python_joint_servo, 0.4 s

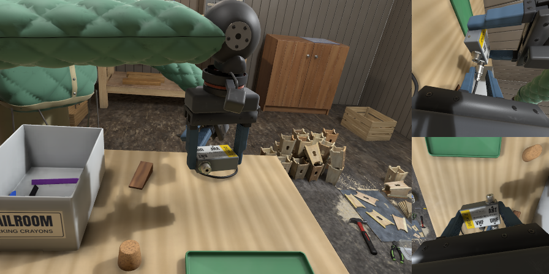R joints 95 24 -88 79 -89 94 81, 914 -42 108, 4 -2 -100, -45 -89 0, 75. L joints 54 32 -47 105 80 -44 -125, 846 -34 106, 37 -88 -29, -19 -38 90, 26. Torso joints 522. Camera 1194 -400 372, -58 68 -44, 72 69 10
right.servo_j([1.664, 0.414, -1.536, 1.371, -1.552, 1.646, 1.421])
right.gripper.move(0.075)
left.servo_j([0.945, 0.554, -0.829, 1.826, 1.390, -0.771, -2.177])
left.gripper.move(0.026)
torso.move(0.522)

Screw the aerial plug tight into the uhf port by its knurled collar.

right.servo_j([1.665, 0.415, -1.536, 1.371, -1.550, 1.648, 1.421])
right.gripper.move(0.062)
left.servo_j([0.913, 0.547, -0.806, 1.819, 1.448, -0.722, -2.190])
left.gripper.move(0.011)
